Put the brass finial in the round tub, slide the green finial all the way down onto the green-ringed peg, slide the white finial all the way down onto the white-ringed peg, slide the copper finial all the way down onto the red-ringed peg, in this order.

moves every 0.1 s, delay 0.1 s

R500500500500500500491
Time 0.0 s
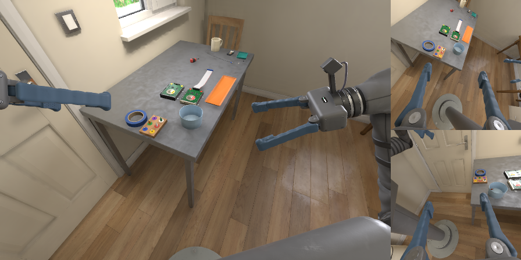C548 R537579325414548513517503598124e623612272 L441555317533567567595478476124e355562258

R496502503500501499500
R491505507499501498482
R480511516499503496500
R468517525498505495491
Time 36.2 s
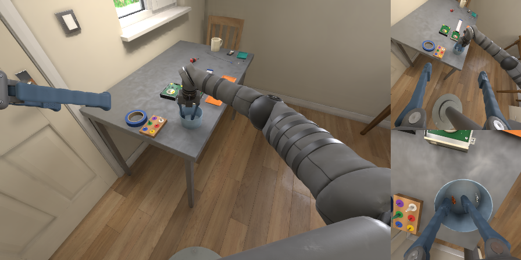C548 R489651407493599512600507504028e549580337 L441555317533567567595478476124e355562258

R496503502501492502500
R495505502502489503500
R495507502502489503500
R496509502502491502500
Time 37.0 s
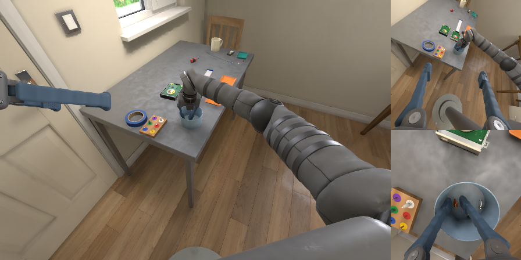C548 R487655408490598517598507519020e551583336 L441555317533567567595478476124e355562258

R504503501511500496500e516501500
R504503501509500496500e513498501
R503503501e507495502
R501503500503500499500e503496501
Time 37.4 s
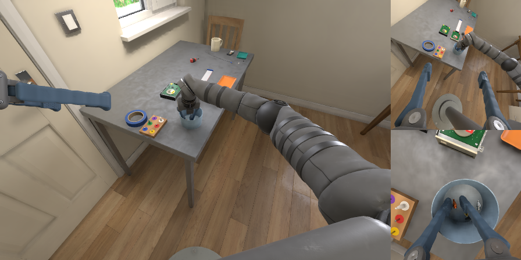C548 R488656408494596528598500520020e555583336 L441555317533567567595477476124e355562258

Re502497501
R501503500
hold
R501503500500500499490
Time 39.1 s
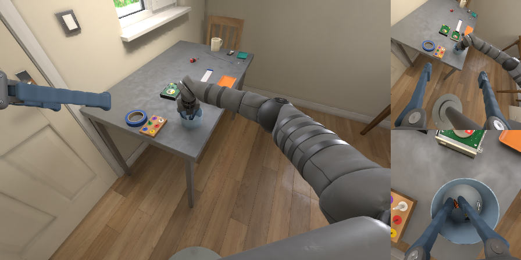C548 R489656408495596529598500520011e556582336 L441555317533567567595478476124e355562258

hold
hold
hold
hold
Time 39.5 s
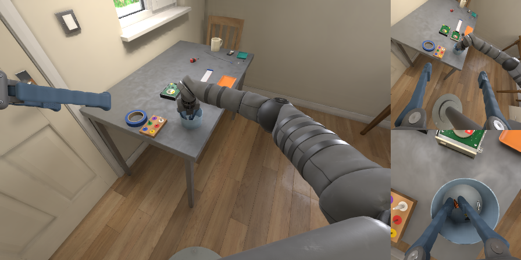C548 R489656408495596529598500520011e556582336 L441555317533567567595478476124e355562258

hold
hold
hold
hold
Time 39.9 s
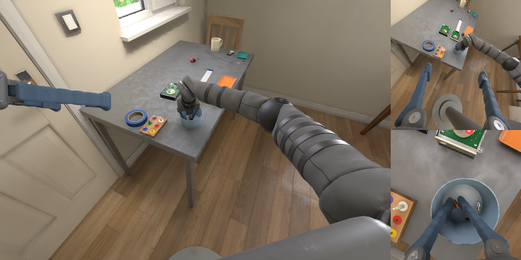C548 R489656408495596529598500520011e556582336 L441555317533567567595478476124e355562258

hold
hold
hold
hold
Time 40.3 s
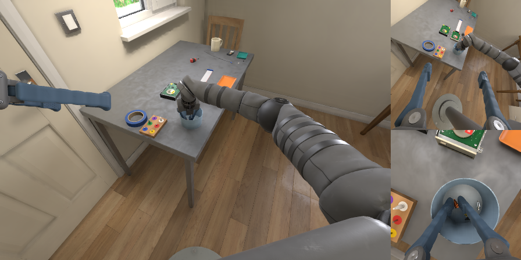C548 R489656408495596529598500520011e556582336 L441555317533567567595478476124e355562258

hold
hold
hold
hold
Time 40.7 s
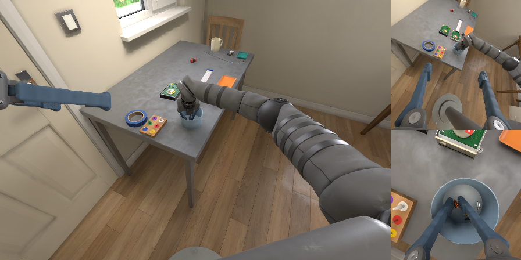C548 R489656408495596529598500520011e556582336 L441555317533567567595478476124e355562258

hold
hold
hold
hold
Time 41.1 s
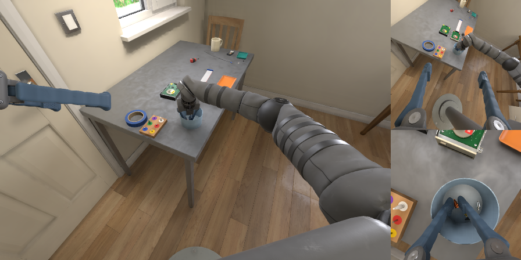C548 R489656408495596529598500520011e556582336 L441555317533567567595478476124e355562258

hold
hold
hold
hold
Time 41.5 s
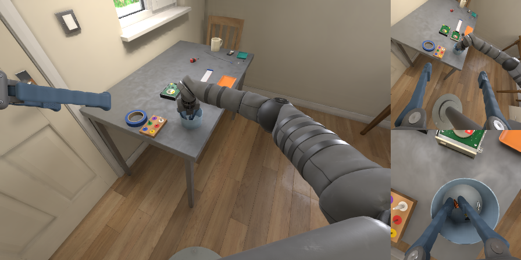C548 R489656408495596529598500519011e556582336 L441555317533567567595478476124e355562258

hold
hold
hold
hold
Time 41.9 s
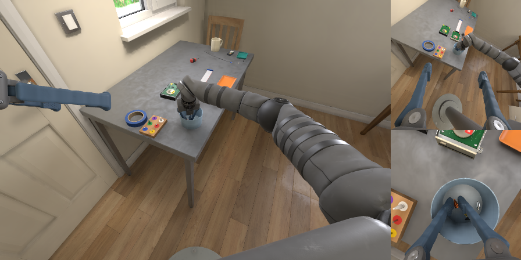C548 R489656408495596529598500519011e556582336 L441555317533567567595478476124e355562258

hold
hold
hold
hold
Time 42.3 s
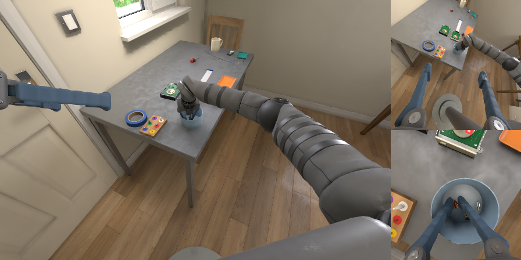C548 R489656408495596529598500519011e556582336 L441555317533567567595478476124e355562258

hold
hold
hold
hold
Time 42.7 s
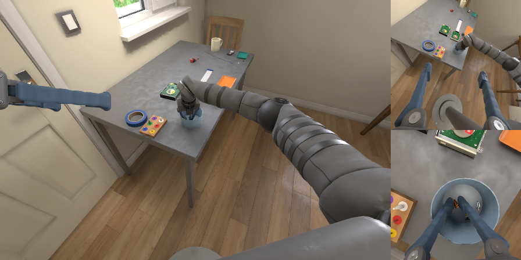C548 R489656408495596529598500519011e556582336 L441555317533567567595478476124e355562258

hold
hold
hold
hold
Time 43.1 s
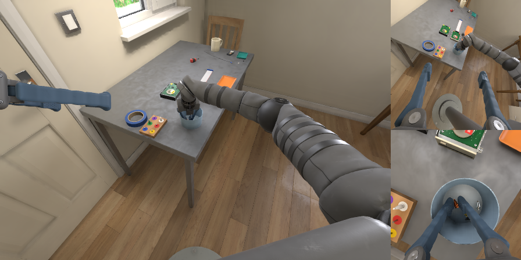C548 R489656408495596529598500519011e556582336 L441555317533567567595478476124e355562258

hold
hold
hold
hold
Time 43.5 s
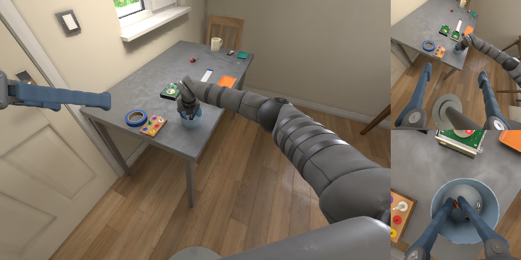C548 R489656408495596529598500519011e556582336 L441555317533567567595478476124e355562258

hold
hold
hold
hold
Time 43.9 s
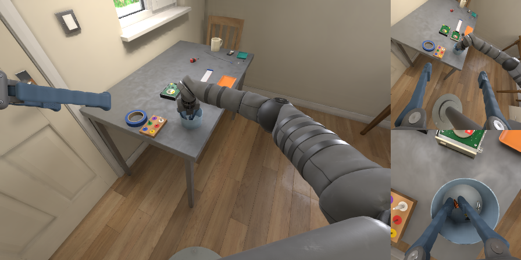C548 R489656408495596529598500519011e556582336 L441555317533567567595478476124e355562258

hold
hold
hold
R500500500
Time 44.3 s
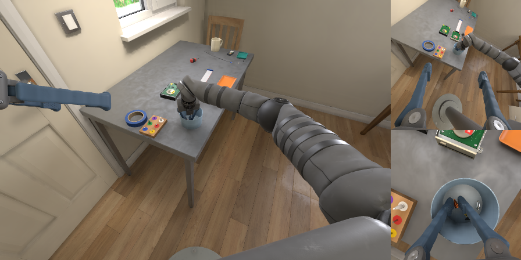C548 R489656408495596529598500519011e556582336 L441555317533567567595478476124e355562258

R500498500
R500492500
R500484500
R500472500
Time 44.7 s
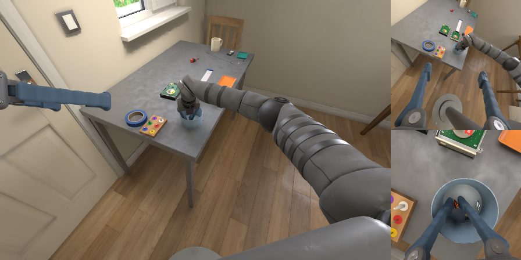C548 R489654408495596529598500520011e556581337 L441555317533567567595478476124e355562258

R500464500
R498457499
R496455498499499500500
R487460493498495500500
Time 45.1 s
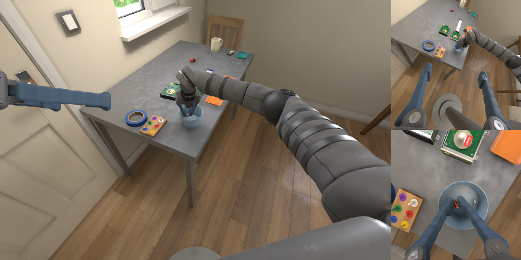C548 R488642408494596529598500520011e558574338 L441555317533567567595478476124e355562258

R476469486497490499500
R461482478496484499500
R450493473495479498500
R444503470494477498500
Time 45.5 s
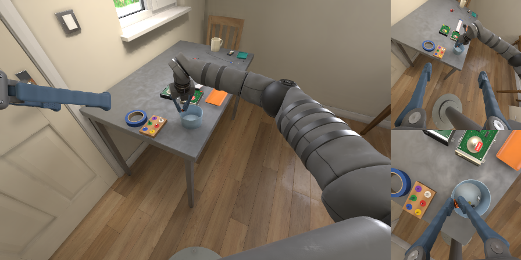C548 R478634402491597524594500534011e553569339 L441555317533567567595478476124e355562258

R441510469494475497500
R441516470495475497500
R441519470495475497500
R445522472496477497500
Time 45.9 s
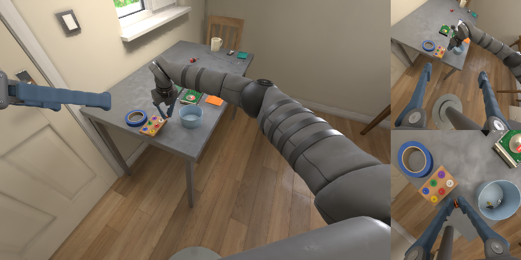C548 R459638393489598515581500558011e536569337 L441555317532567567595478477124e355562258

R452523475496479497500
R464522482497484498500
R476521488498490499500
R487518494
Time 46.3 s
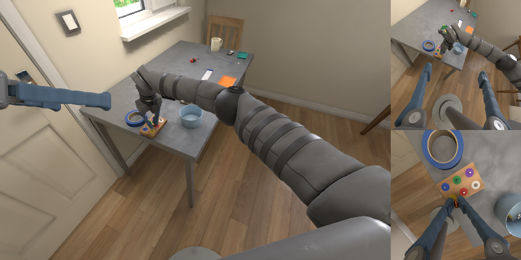C548 R446645386490599509568500573011e520571332 L441555317532567567595478477124e355562259

R494513497500498500500
R498507499
hold
hold
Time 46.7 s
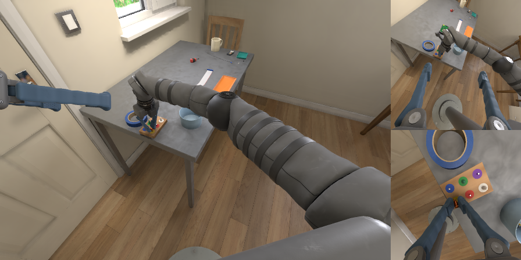C548 R445649385490599509567500574011e518573330 L441555317533567567595478476124e355562258

hold
R500501501
hold
R500502501501500500500
R501502501
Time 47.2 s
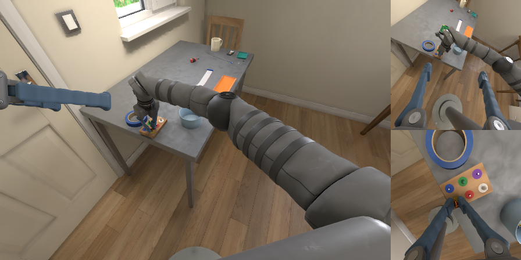C548 R445649386490599509567500574011e518573330 L441555317533567567595478476124e355562258

R501504501
R501505501
R501506500
R502507500
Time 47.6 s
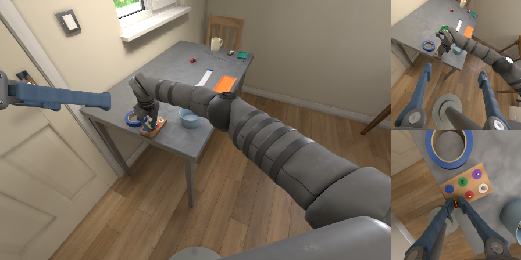C548 R445649386490599510567500574011e518573331 L441555317533567567595478476124e355562258

R503507499
R504507498
R504507498
R504508498
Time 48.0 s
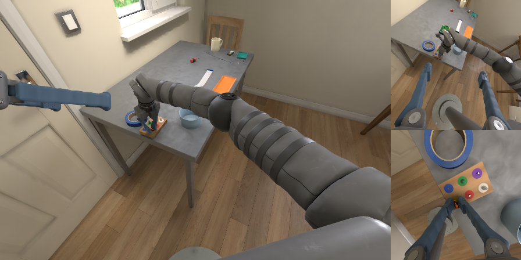C548 R446651385490599510567500574011e520574331 L441555317533567567595478476124e355562258

R502507499
hold
R500503500
hold
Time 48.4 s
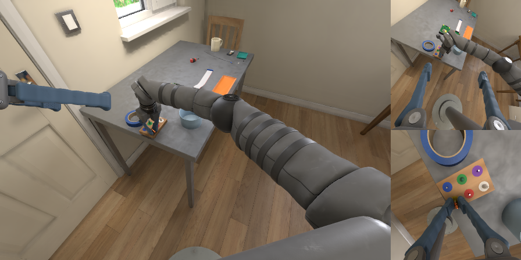C548 R446652385490599510567499574010e521575331 L441555317533567567595478476124e355562258

hold
R500500500
R500498500
R500493500
R500487500
R500483501501500502500
R501482502503500504500e519499508
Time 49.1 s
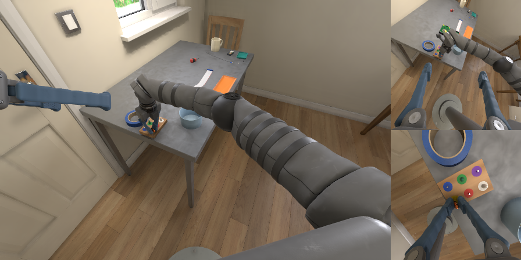C548 R446649385490599510567499574011e522574332 L441555317533567567595478476124e355562258

R501486506507500510500
R501489510512500516500
R502493516518501523500
R502494518522501528500
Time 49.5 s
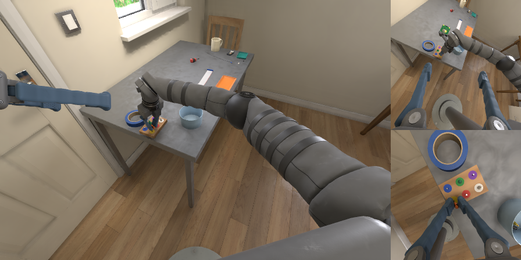C548 R447646388476595521567500574011e536578335 L441555317533567567594477476124e355562258

R502494519524501531500
R502494519525501532500
R502496517523500529500
R502499514519500525500
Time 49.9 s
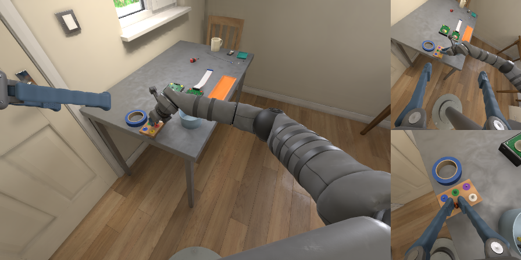C548 R447644394449573544568503574011e558593332 L441555317533567567594477476124e355562258

R501503509513500517500
R501508505508500511500
R500509502
R501508502
